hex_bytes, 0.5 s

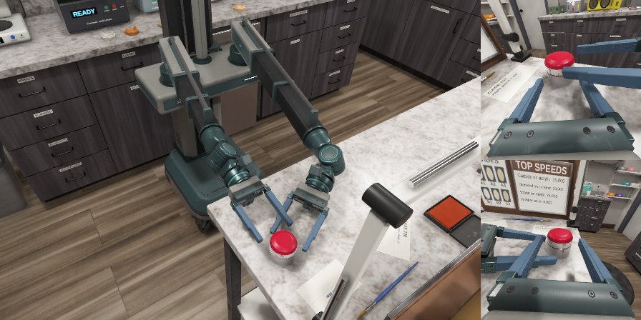R 78 625 427, 52 16 -84, -85 -1 -53, 74. L 119 661 427, -52 31 -80, -84 0 55, 74. Camera 1584, 0 69 72, 100 0 0

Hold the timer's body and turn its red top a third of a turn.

7AE7FF6058008008000188C77F459A7F69A6801013
